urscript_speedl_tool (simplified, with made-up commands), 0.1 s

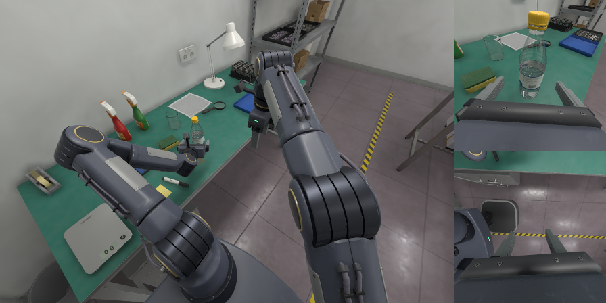R 104 407 415, 0 100 0, 52 0 85, 64. L -154 636 610, 1 41 91, 100 0 -1, 110. Camera 744, 0 75 66, 100 0 0

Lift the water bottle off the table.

right: speedl(in_tool([0.000, 0.000, 0.000, 0.00, 0.00, 0.00]), a=5)
right: rq_move(108)
left: speedl(in_tool([0.033, 0.001, 0.146, 0.00, 0.00, 0.00]), a=5)
left: rq_move(56)
